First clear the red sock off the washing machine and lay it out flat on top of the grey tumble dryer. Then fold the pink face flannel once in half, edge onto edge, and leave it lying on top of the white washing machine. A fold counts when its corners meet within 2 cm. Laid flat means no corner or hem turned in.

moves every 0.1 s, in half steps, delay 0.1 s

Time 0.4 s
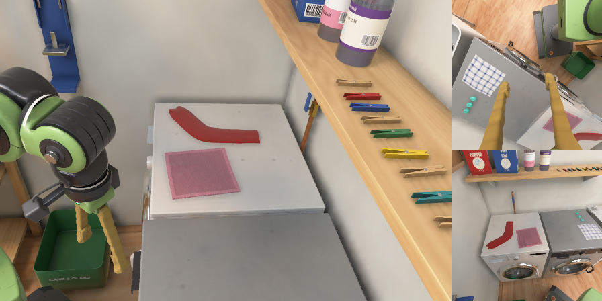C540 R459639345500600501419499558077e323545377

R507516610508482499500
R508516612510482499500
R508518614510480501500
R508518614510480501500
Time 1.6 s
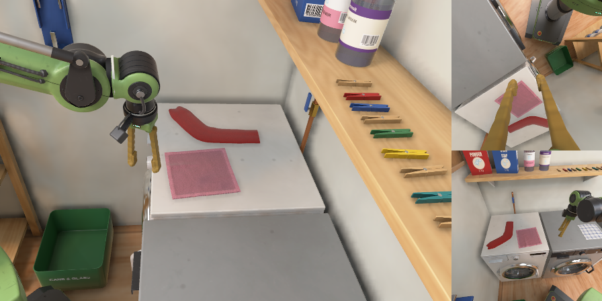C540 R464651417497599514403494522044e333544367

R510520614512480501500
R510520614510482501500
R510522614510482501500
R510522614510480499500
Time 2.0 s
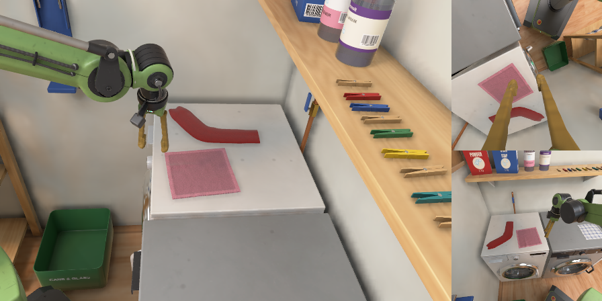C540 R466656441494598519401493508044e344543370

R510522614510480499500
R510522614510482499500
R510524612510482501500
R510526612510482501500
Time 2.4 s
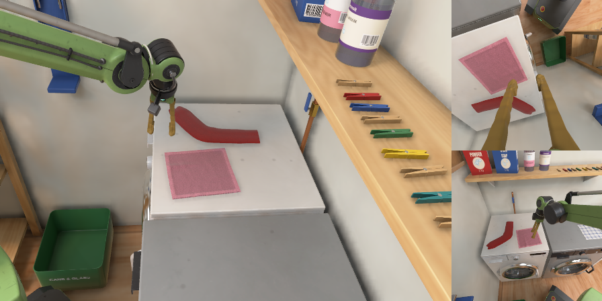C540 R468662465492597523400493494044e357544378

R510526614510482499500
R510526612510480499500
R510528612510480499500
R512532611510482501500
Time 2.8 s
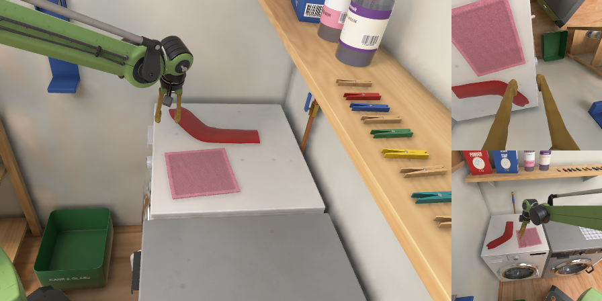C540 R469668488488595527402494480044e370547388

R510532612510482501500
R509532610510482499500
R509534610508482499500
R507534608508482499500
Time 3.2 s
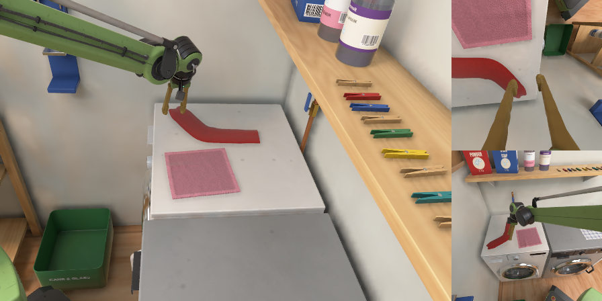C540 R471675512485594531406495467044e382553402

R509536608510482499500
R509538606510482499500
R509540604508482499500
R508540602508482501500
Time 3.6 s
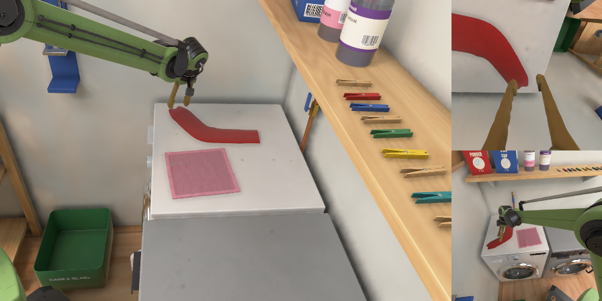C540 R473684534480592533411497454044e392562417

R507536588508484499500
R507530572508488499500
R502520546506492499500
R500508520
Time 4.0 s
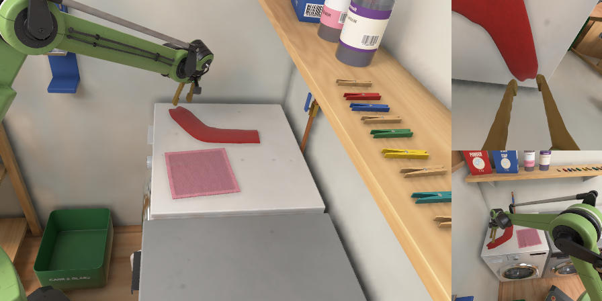C540 R474691551477591534416499445044e400573430

hold
hold
hold
hold
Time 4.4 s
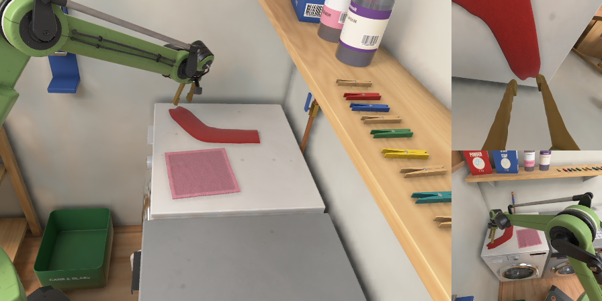C540 R474692553476591535417500444044e401575432

hold
R500494496
hold
hold
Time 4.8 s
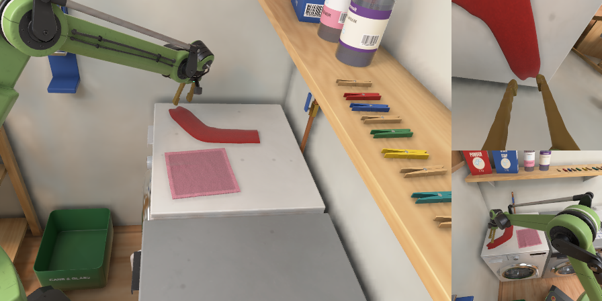C540 R474692553476591535417500444044e401575431

hold
R489510509500498500500
R481526523500496500500
R478542531500496500500
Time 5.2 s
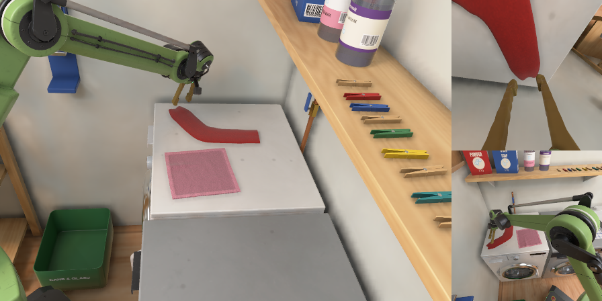C540 R473693554476591535417500444044e401575432

R479546529500496500500
R482546520500496500500
R488542514
R493532505
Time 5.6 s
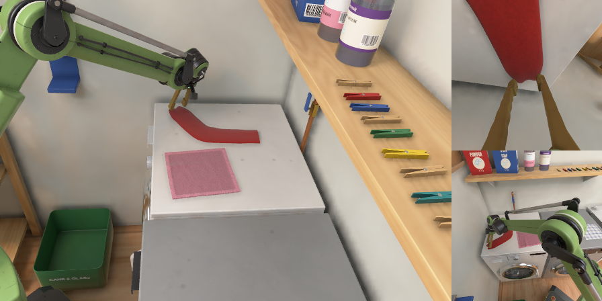C540 R469704560475591534419500441044e402580438

R496522502
R498512500
hold
hold
R498506500500500500489
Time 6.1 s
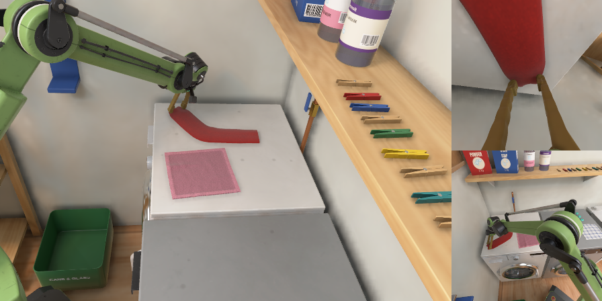C540 R469706560475591534419500441044e403582439

R498502500500500500490
R498502500500500498490
hold
R500502500500500500490
R500502500500500500490
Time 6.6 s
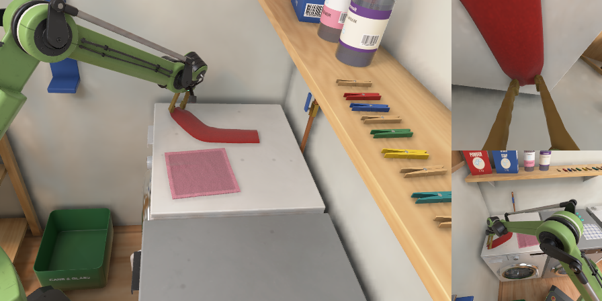C540 R468706560475591534419500441034e403582439

R500502500502500500490
hold
R500502500500500500497
hold
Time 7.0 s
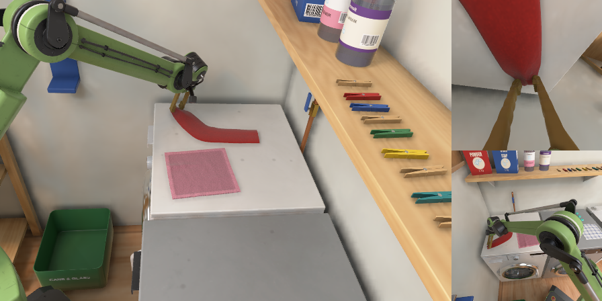C540 R468706560475590534419500441025e403582439

hold
R500502500500500500490
hold
hold
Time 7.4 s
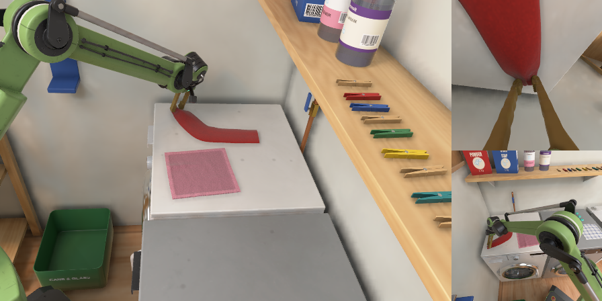C540 R469706560475591534419499441018e403582439

R500502500500500498497
R500502500500500498494
R498502500500500500494
hold
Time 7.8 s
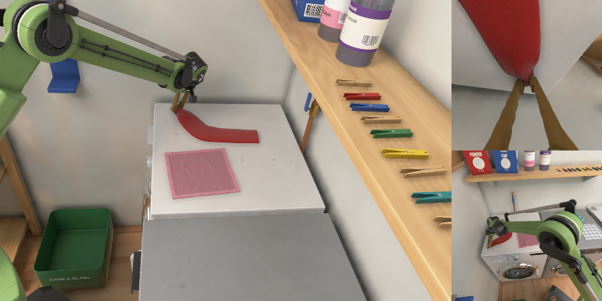C540 R469706560475591534419500441008e403582439

hold
hold
hold
R500498498502500500490
R502482498
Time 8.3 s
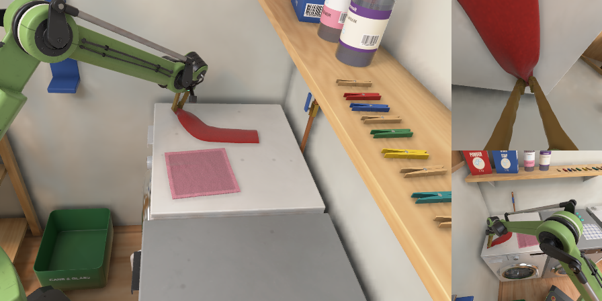C540 R469706560475591534419499441006e403582439

R503462494
R505438491
R506422487
R506414487
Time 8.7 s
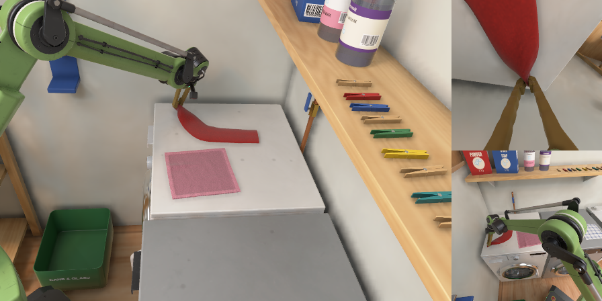C540 R469699560475591534419500441005e401579437

R506418487
R503446492
R502478496500500500500
hold
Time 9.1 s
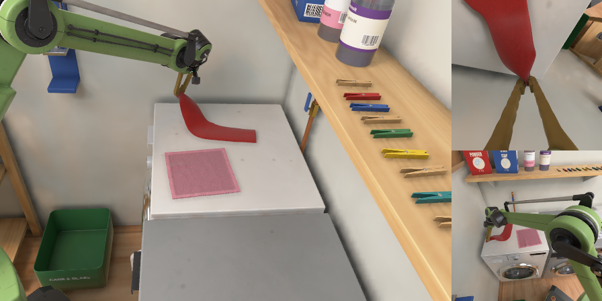C540 R471684557475591534419500441005e398574432

hold
R498498498
hold
R498498500
R498500500
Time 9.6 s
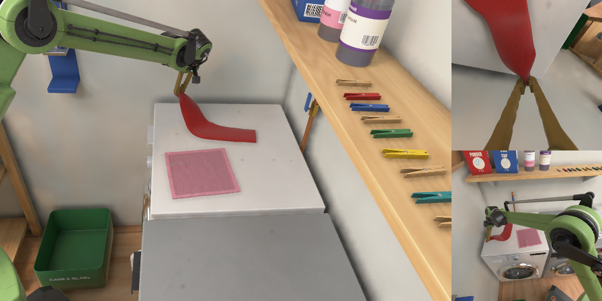C540 R471684557475591534419500441005e398574432

hold
hold
hold
hold
R499460492500514498500
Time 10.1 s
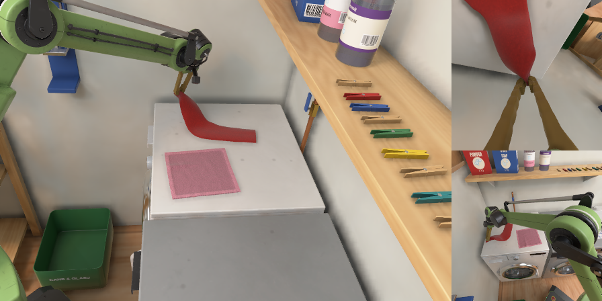C540 R471685558475591534419500441005e399574432

R499424488500528496500
R498400482497536494500
R500400484497540494500
R502398484497542494500
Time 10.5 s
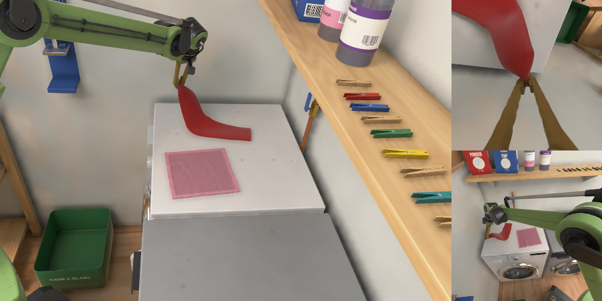C540 R471672556482591536411501454005e393567426

R500396482497540494500
R500398484498540496500
R498398482498540496500
R497396478498540496500
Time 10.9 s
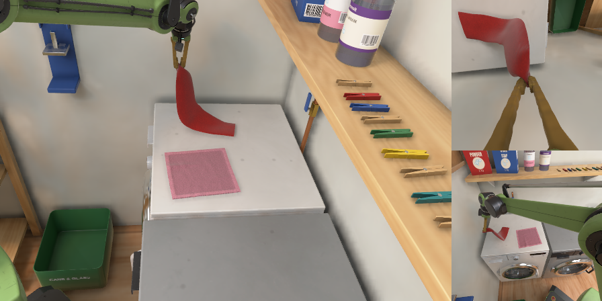C540 R471651552496593537402503482004e383559417

R499400474498540496500
R500402464496540497500
R497406456496540497500
R495412444496540497500
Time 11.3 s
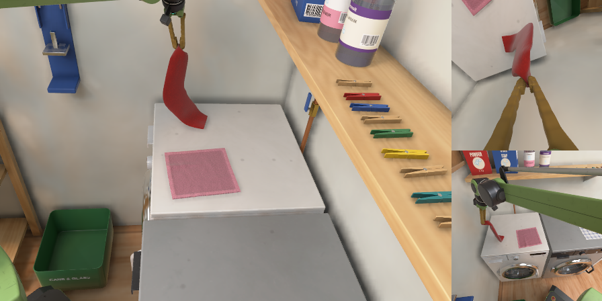C540 R471631547508594533401505510004e376554410

R496422434496540498500
R494432420496540498500
R493446412494540499500
R492458404494540499500
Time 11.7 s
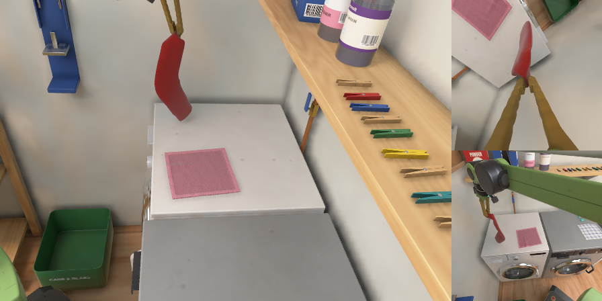C540 R471614534518595527408507538004e368549400

R492470400494540501500
R493480396494540501500
R491488394494540501500
R491496394492540501500
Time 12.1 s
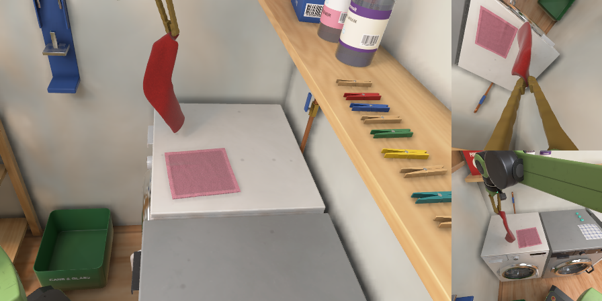C540 R469608514524595518422508562004e360545389

R491500396492542501500
R491500394494542503500
R491500394494540503500
R491500394494540503500
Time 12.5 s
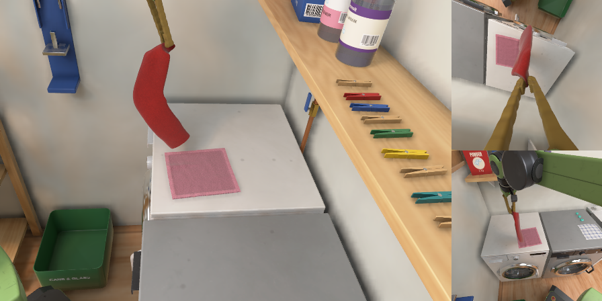C540 R468608492527596507443510581004e352544379

R491500394492540503500
R489498393495540505500
R489498395495540505500
R491500394495540505500
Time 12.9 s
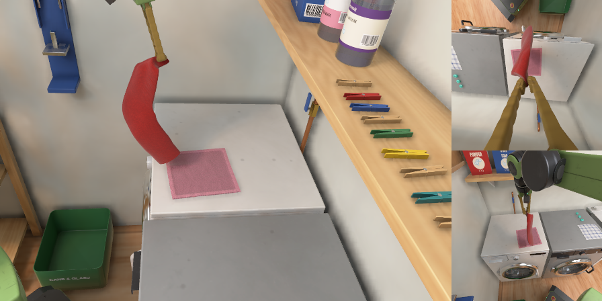C540 R466608470525597496467512594004e345543370

R491500394495542505500
R489498395495542505500
R489498395495540505500
R489500395497540504500
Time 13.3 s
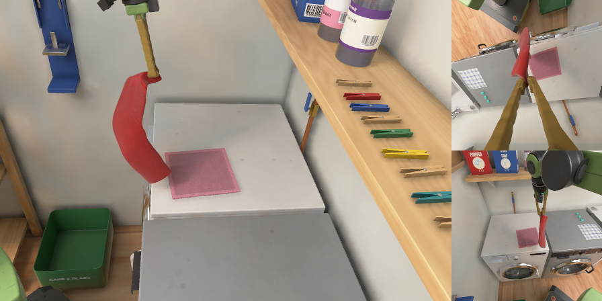C540 R465608449519597487496514599004e338543365

R489500395497540504500
R489502397497540504500
R491504396497540506500
R491508396497540506500
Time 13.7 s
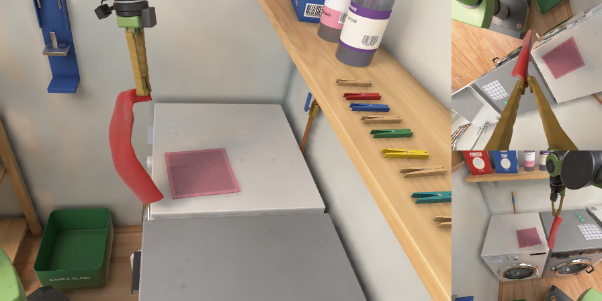C540 R463609427511598482523515596004e331544362

R489510397497540506500
R489512397497540504500
R490514399498540504500
R491516406498536504500
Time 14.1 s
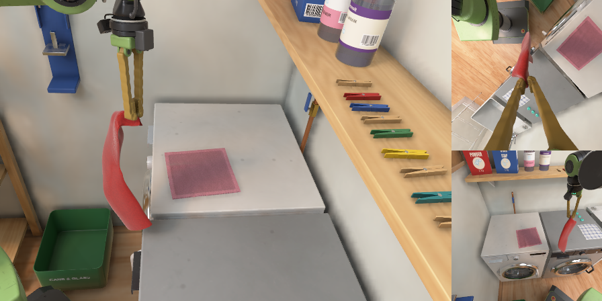C540 R461611406501598479549518586004e326545363

R493514422498530504500
R496508452498518504500
hold
hold
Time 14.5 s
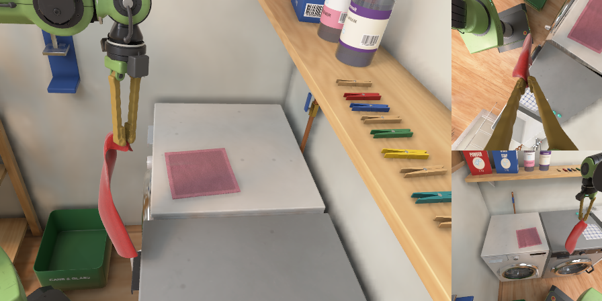C540 R460614391494598480565519574004e323545365

R500498498
hold
hold
hold
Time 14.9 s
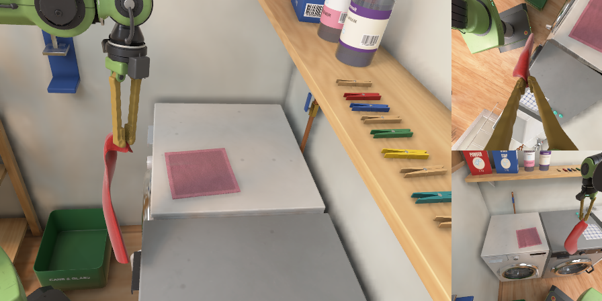C540 R460614391494598479565520573004e324545365

R502498496
hold
hold
hold
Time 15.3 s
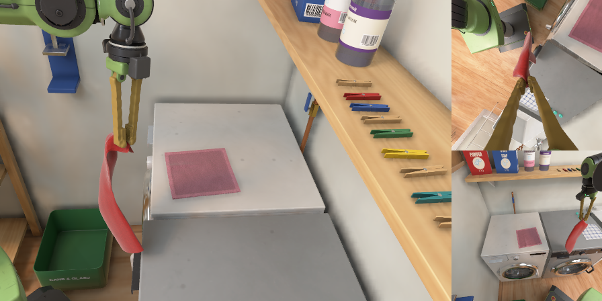C540 R460614390494598479565520574004e324545365

hold
hold
hold
hold
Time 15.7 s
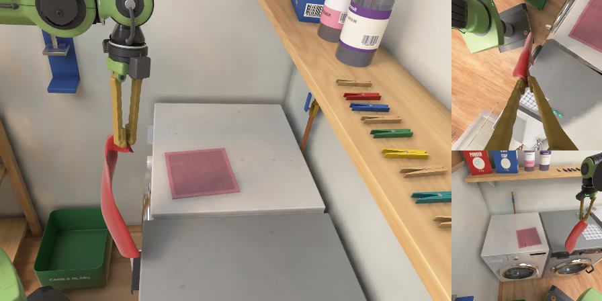C540 R460614390494598479565520574004e324545365

hold
hold
hold
hold
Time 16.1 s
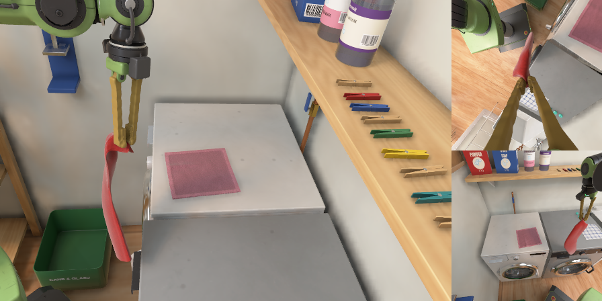C540 R460614390494598479565520574004e324545365

hold
hold
hold
hold
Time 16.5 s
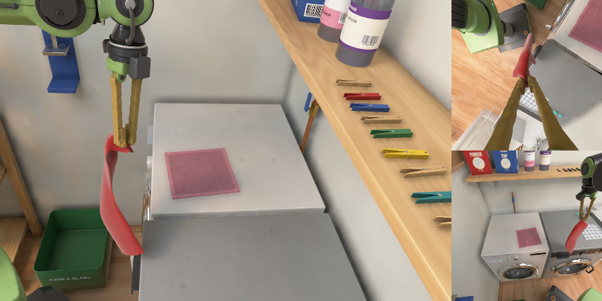C540 R460614390494598479565520574004e324545365

hold
hold
hold
hold
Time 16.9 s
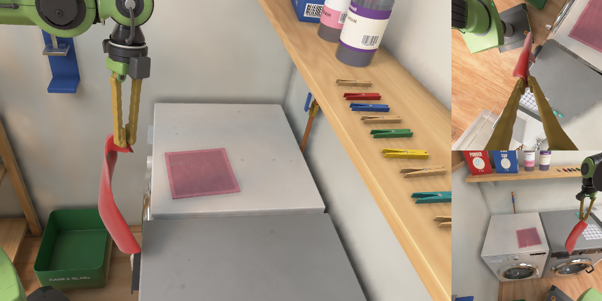C540 R460614390494598479565520574004e324545365

hold
hold
hold
hold
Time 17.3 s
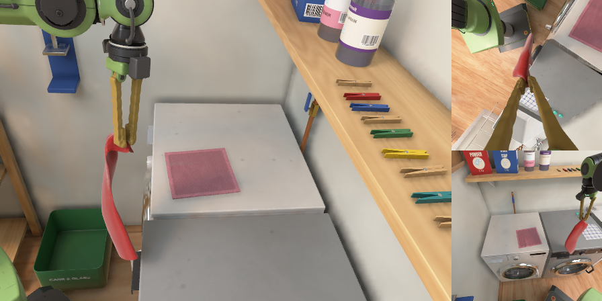C540 R460614390494598479565520574004e324545365

hold
hold
hold
hold
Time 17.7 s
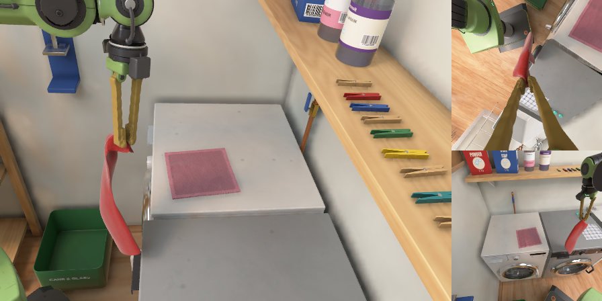C540 R460614390494598479565520574004e324545365

hold
hold
hold
hold
